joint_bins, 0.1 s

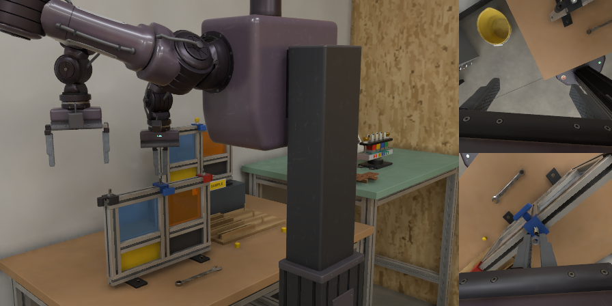R joints 106 9 -116 93 -66 15 -151, 463 -3 1022, -1 0 -100, 59 81 0, 12. L joints 147 69 -140 130 -82 16 -67, 363 306 1115, 0 0 -100, -50 -87 0, 110. Torso joints 838. Base. Camera -686 857 1344, 70 -69 -19, -71 -71 -1

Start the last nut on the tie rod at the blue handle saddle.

127 127 128 128 128 128 129 0 128 128 128 128 128 128 128 255 128 128 128 128
